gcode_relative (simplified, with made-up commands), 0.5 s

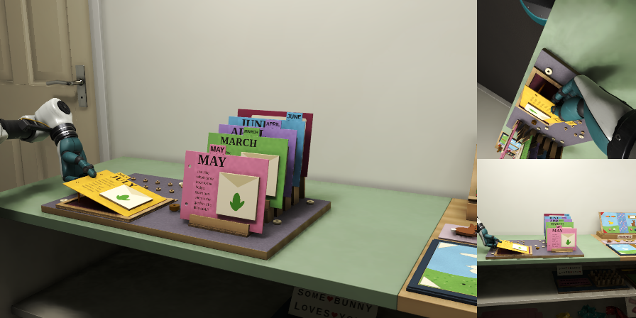R 337 -359 70, -43 -88 -19, -3 23 -97, 0, tips 12 40 124, 22 52 126, 2 50 124, -10 43 56, -20 38 54. Base. Camera -805 -974 400, 95 20 -23, 21 -98 -1

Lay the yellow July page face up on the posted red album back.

G91 G1 X0.1 Y0.4 Z-1.8 A5.9 B-3.2 C-0.2 S0.0
